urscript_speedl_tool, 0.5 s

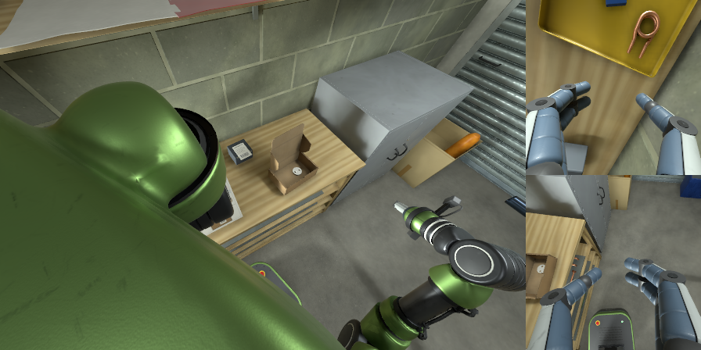R 440 520 191, 46 77 45, 70 0 -72, 32, tips 0 -25 145, 12 24 146, -12 24 147. L -427 811 618, -11 99 -2, -72 -7 69, 64, tips 0 41 146, 12 -40 146, -12 -40 147. Base. Head 46 57. Camera 930, 0 84 54, 100 0 0

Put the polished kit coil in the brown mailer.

speedl(in_tool([0.000, 0.000, 0.000, 0.00, 0.00, 0.00]), a=5) # right
rq_move(190) # right
set_thumb([0.000, 0.000, 0.000]) # right
set_index([0.000, 0.000, 0.000]) # right
set_middle([0.000, 0.000, 0.000]) # right
speedl(in_tool([0.171, 0.096, 0.112, 0.10, 0.03, -0.03]), a=5) # left
rq_move(126) # left
set_thumb([0.000, 0.000, 0.000]) # left
set_index([0.000, 0.000, 0.000]) # left
set_middle([0.000, 0.000, 0.000]) # left
set_base([0.000, 0.000, 0.000])
set_head([0.00, 0.00])
